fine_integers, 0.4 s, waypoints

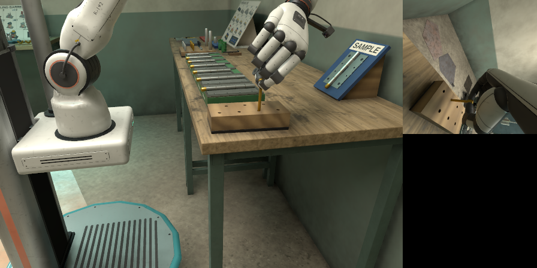R 511 -201 927, -61 10 -79, -17 -99 1, 0, tips 24 51 154, 26 79 156, 9 61 100, -14 57 90, -30 56 80. Base. Camera 286 -826 1118, 13 89 -43, 99 -16 -2
51052,-20114,92717,-29141,2482,10061,0,2443,5061,15357,2613,7864,15554,934,6119,10007,-1378,5692,8951,-2984,5647,8033,0,0,0

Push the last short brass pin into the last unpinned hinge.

50894,-20110,94115,-29138,2477,10055,0,2557,6333,14858,2802,6696,15007,942,6153,9300,-1367,5795,8291,-2959,5720,7516,6,5,0
